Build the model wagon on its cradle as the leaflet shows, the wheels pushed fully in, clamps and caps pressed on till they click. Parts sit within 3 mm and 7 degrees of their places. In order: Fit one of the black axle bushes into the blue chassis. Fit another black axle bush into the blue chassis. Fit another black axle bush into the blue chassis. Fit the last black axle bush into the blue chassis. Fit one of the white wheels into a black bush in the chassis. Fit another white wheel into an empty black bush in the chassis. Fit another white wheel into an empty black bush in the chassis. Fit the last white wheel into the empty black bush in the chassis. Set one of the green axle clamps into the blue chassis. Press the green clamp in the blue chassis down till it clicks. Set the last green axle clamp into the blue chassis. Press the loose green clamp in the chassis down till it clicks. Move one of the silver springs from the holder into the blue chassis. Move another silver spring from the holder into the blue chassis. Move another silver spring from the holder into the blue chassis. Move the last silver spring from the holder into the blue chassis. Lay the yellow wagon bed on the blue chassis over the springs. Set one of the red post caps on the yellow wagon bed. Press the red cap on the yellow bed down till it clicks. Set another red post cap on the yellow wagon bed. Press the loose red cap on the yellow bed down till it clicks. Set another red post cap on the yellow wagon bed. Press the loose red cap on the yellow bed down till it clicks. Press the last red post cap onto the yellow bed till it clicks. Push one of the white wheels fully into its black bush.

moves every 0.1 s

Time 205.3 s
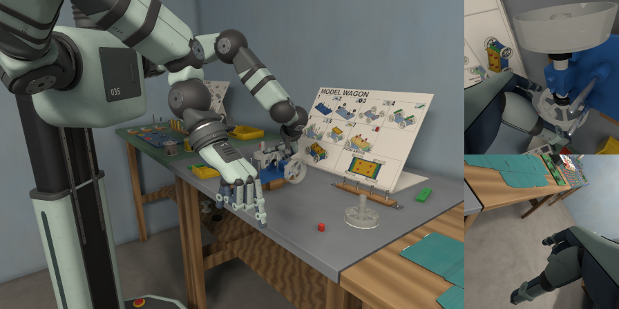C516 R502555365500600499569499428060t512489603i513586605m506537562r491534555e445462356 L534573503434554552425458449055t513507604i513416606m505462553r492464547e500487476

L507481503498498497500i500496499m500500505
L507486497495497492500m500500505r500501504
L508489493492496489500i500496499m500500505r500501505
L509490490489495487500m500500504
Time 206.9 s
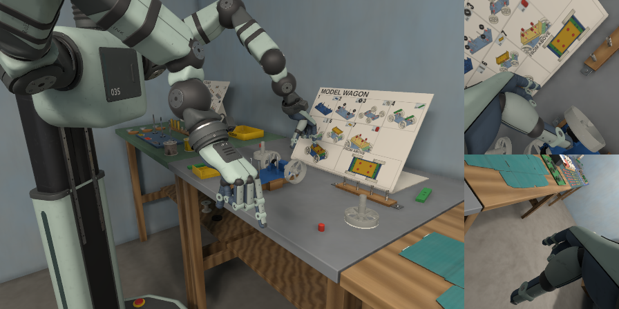C516 R503555365500600499569499428060t512489603i513586605m506537562r491534555e445462356 L554561484491599489418486445059t513510603i513412604m505464562r492466555e500462506

L509496489489495486500
L509496490489495486500
L509497490489495486500
L509498489489495487500
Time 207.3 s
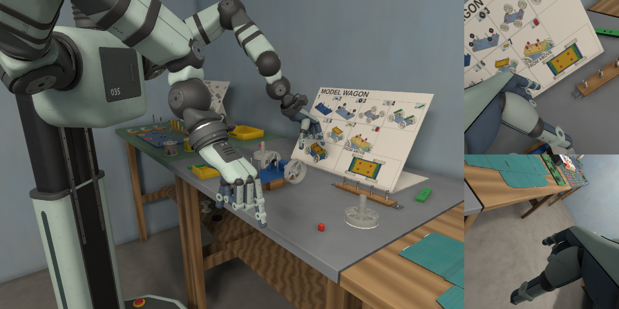C516 R502555365500600499569499428060t512489603i513586605m506537562r491534555e445462356 L559560478512595472420492440059t513510603i513412604m505464562r492466555e501462510

L510498489489495486500
L509499489489496486500
L508499490490496487500
L507500492491496489500
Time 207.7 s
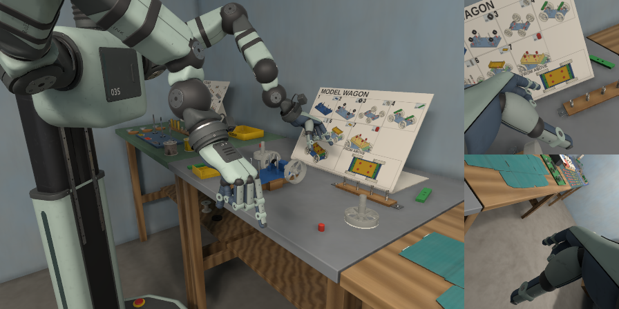C516 R503555365500600499569499428060t512489603i513586605m506537562r491534555e445462356 L564559472532585458423497436059t513510603i513412604m505464562r492466555e502466511

L505501493493497491500
L503502495496498494500
L502502497498499497500
hold
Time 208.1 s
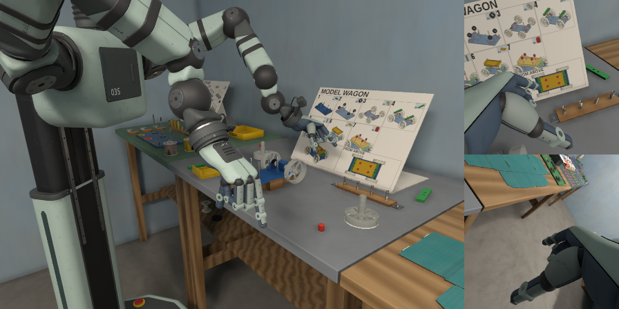C516 R503555365500600499569499428060t512489603i513586605m506537562r491534555e445462357 L566560470539580454425499434059t513510603i513412604m505464562r492466555e503469510

hold
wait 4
B501499504
B502496512
B504492522
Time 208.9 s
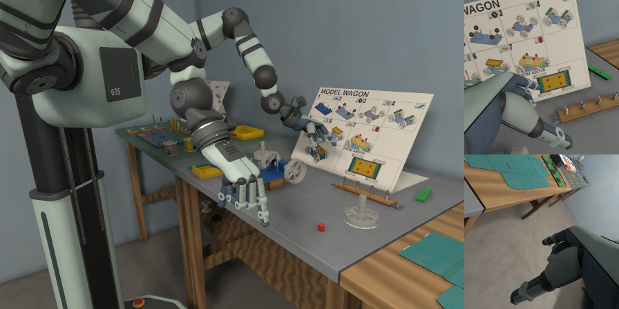C516 R504555366500600499570499429060t512489603i513586605m506537562r491534555e447462356 L566560472540580455426499433059t513510603i513412604m505464562r492466555e503469511

B506487532
B508484542
B509481551
B511478559
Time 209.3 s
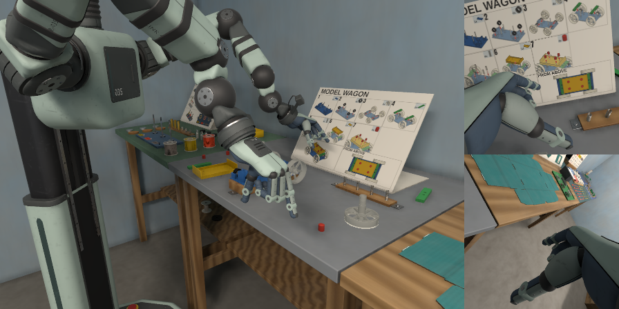C516 R517555372500600499578499438060t512489603i513586605m506537562r491534555e461462356 L565560485545580460435499424059t513510603i513412604m505464562r492466555e498469516

B513476566
B514475571
B515473575
B515472577
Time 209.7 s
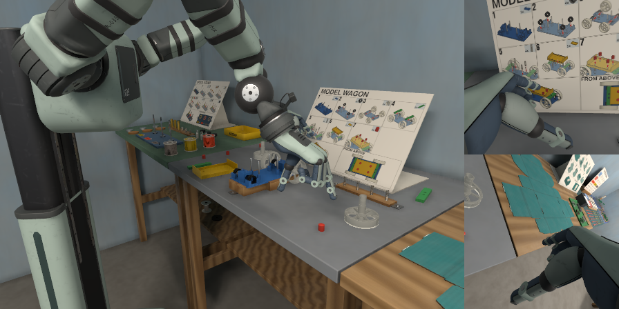C516 R536555386501600499590499456060t512489603i513586605m506537562r491534555e486462359 L559560507552580471452499412059t513510603i513412604m505464562r492466555e487469523

B515471579
B515472578
L498499500 B515472577
B515473574
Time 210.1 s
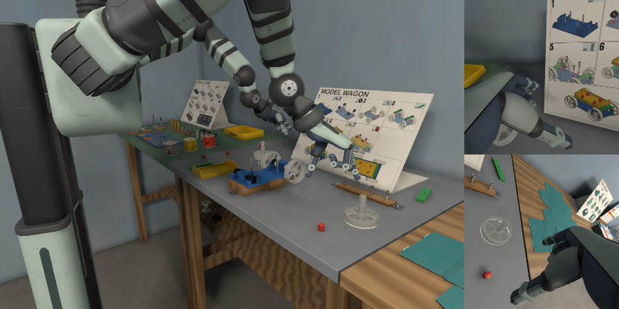C516 R554555407501600499598499479060t512489603i513586605m506537562r491534555e511462368 L547560529558580484475499403059t513510603i513412604m505464562r492466555e474469528

B513475569
B512478562
L498499500500500499500 B510480554
B509483547
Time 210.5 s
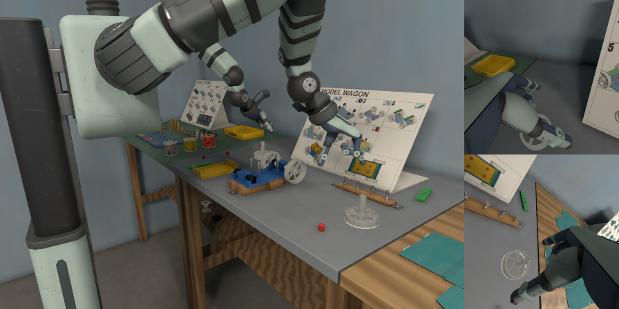C516 R565555426501600499600499498060t512489603i513586605m506537562r491534555e530462380 L534560545560580495494499400059t513510603i513412604m505464562r492466555e462469529

B507486538
B505490528
B503494517
hold
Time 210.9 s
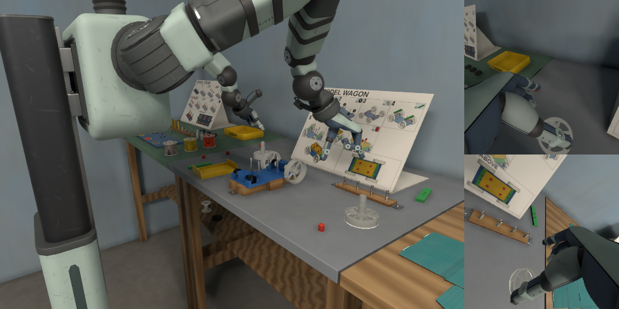C516 R568555436501600500600499507060t512489603i513586605m506537562r491534555e538462387 L527560552560580501503499400059t513510603i513412604m505464562r492466555e457469530

hold
hold
B500500501
hold
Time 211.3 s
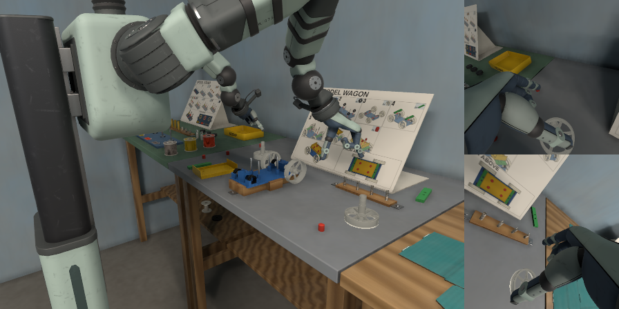C516 R568555436501600500600499507060t512489603i513586605m506537562r491534555e538462387 L527560552561580501503499400059t513510603i513412604m505464562r492466555e457469530

hold
hold
hold
hold
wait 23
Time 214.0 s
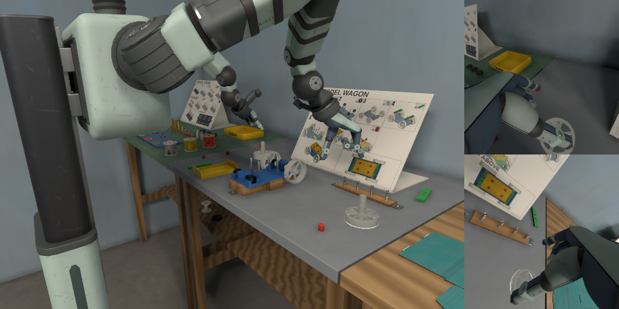C516 R568555436501600500600499507060t512489603i513586605m506537562r491534555e538462387 L527560552560580501503499400059t513510603i513412604m505464562r492466555e457469530

R500499495504503499500 L500501498500496500500
R502500489508507499500 L501504496500492500500
R503504485511509499500 L503511494500489500500
R504507483512510498500 L504517494500487500500
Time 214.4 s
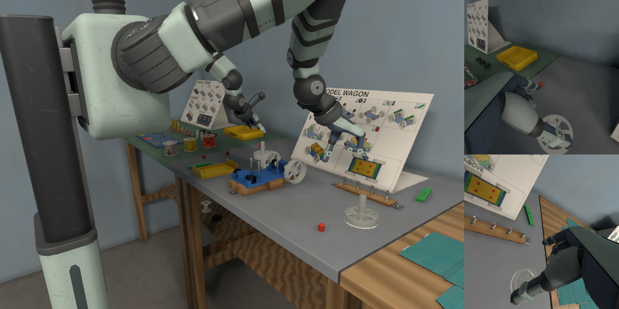C516 R569556432504599512600497497060t512489603i513586605m506537562r491534555e539463381 L527564551560580509516499401059t513510603i513412604m505464562r492466555e462472527

R503509483512511498500 L503520495501488500500
R503510485512511498500 L502520496501490500500
R503511485513510498500 L500517497500493500500
R502511484513510497500 L499512499
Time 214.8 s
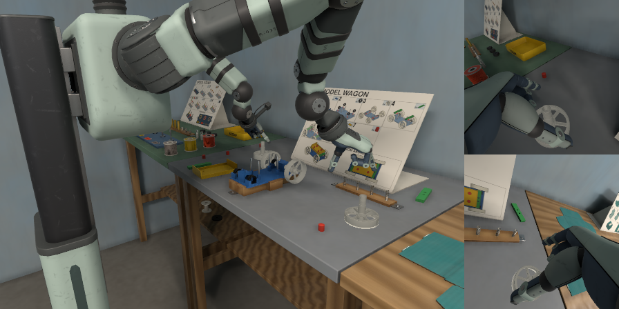C516 R571561426511595529598495480060t512489603i513586605m506537562r491534555e540469371 L528572550558580517529499404059t513510603i513412604m505464562r492466555e469482522

R502511484512511498500 L499506499500499500500
R503511485513511498500
R503513485513510498500
R502514485512510498500
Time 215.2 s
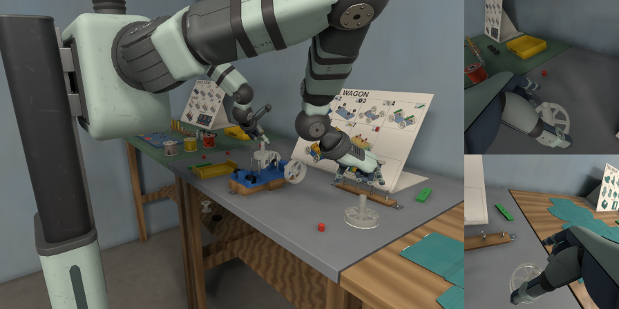C516 R573567419520588544593497463060t512489603i513586605m506537562r491534555e539477360 L528573550557580517530499404059t513510603i513412604m505464562r492466555e470483521

R502513487511509498500
R502511489509508498500
R501510492507506498500
R500508495505503499500
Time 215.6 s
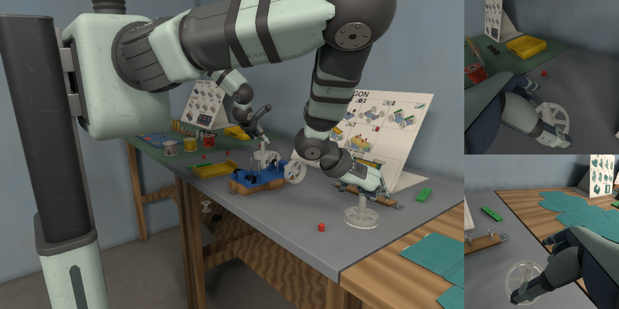C516 R574572415528581552588499453060t512489603i513586605m506537562r491534555e537484353 L529573550557580517529499404059t513510603i513412604m505464562r492466555e470483521

R499504498
hold
R499499500500501500500
hold
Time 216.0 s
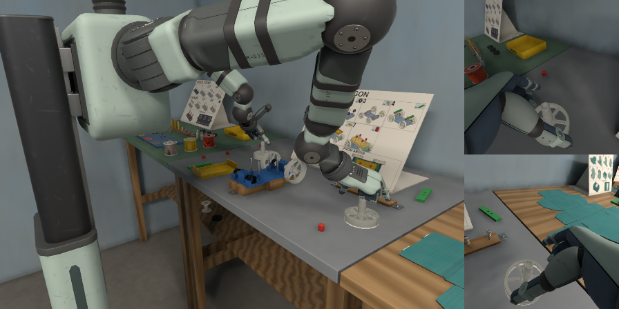C516 R574573415529580553588500452060t512489603i513586605m506537562r491534555e537485352 L529573550557580517529499404059t513510603i513412604m505464562r492466555e470483521

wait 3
R498499500
R497499500 L499500501
hold
hold
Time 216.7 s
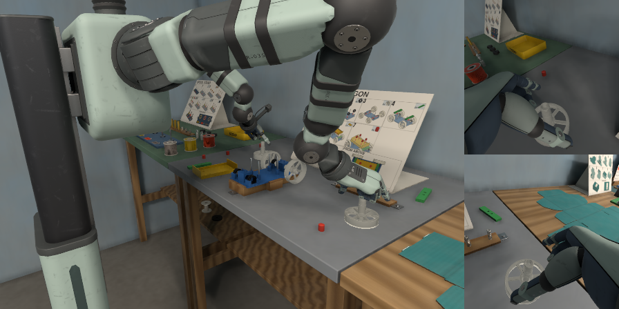C516 R574573415529580553588500452060t512489603i513586605m506537562r491534555e537485352 L529573550557580517529499404059t513510603i513412604m505464562r492466555e470484521

R499499500
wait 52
R499509503500498499500
R499519506
R499521505
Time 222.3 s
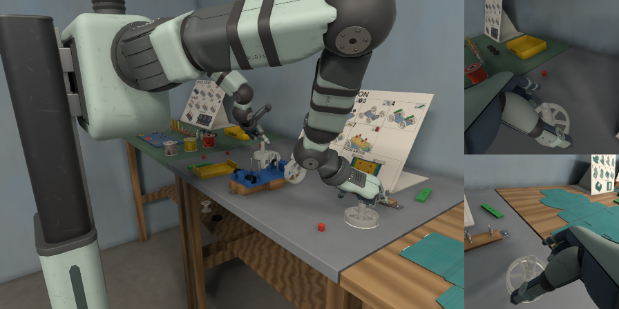C516 R574577416528580553589499454060t512489603i513586605m506537562r491534555e539486355 L529573550557580517529499404059t513510603i513412604m505464562r492466555e470484521

R499519503500499500500
R499516500
R498513499
R498509500
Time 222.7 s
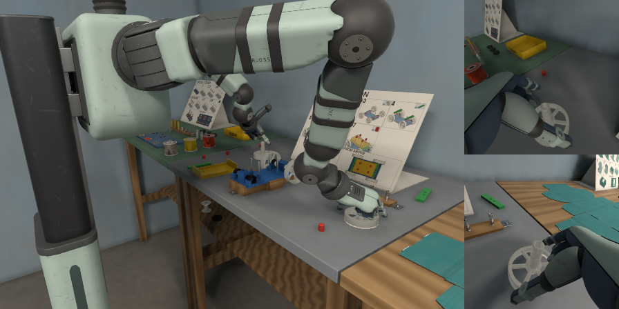C516 R574585417528580553589499455060t512489603i513586605m506537562r491534555e541490361 L529573550557580517529499404059t513510603i513412604m505464562r492466555e470484521

R499506500
hold
hold
hold
hold
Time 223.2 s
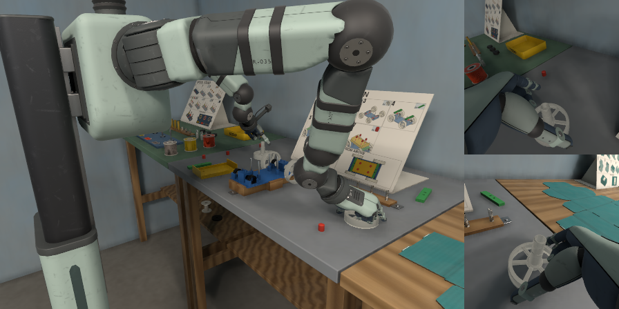C516 R574586417528580553589499455060t512489603i513586605m506537562r491534555e542490362 L529573550557580517529499404059t513510603i513412604m505464562r492466555e470484521

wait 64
Rt500508501i500496500
Rt500509501i500495500
Rt500508501i500496500
Rt500504501i500501500
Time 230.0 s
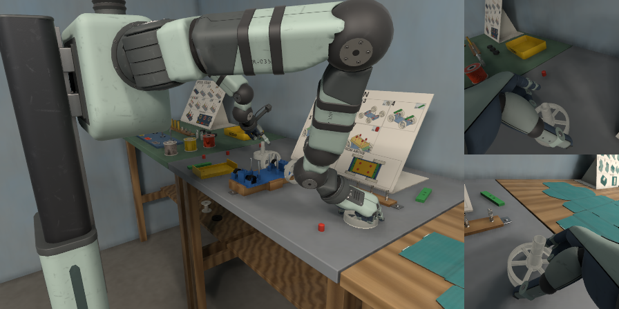C516 R574586417528580553589499455052t513495604i513582606m506537562r491534555e541490362 L529573550557580517529499404059t513510603i513412604m505464562r492466555e470484521

Rt500512502i500493501m500500499r500500499
Rt501520502i501484502m500500497r500500497
Rt501522501i501479502
R499497499t501521501i501479502m500500497
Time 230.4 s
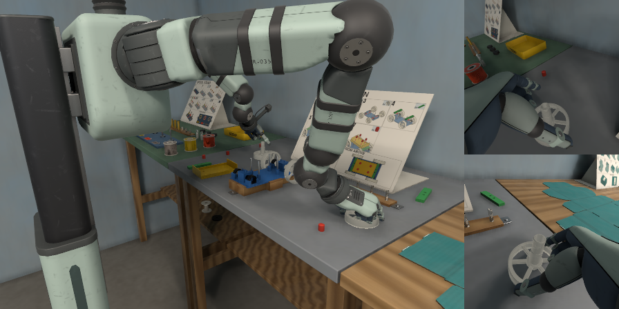C516 R574586417528580553589499455049t513498605i513581606m506537559r491534553e541490362 L529573550557580517529499404059t513510603i513412604m505464562r492466555e470484521

R499494499m500500497r500500498
R498491500r500500498
R496485503500501501500m500500497r500500498e497499489
R492475507501503504500
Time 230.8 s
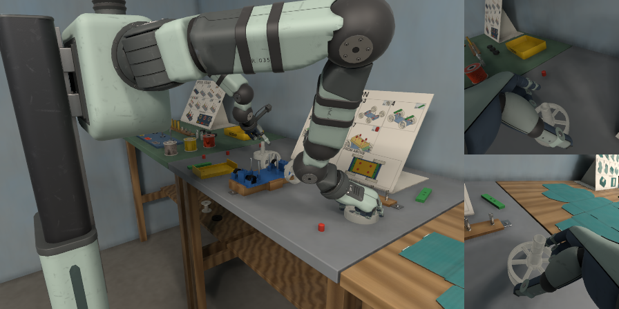C516 R574582417527580553589500454049t513497605i513580606m506537556r491534551e540489359 L529573550557580517529499404059t513510603i513412604m505464562r492466555e470484521

R487470510501505507500t501522501m500500498r500501498e499492498
R484472512501507509500m500500498e506484522
R483476515500508510500
R481478518500509511500m500501498r500501498
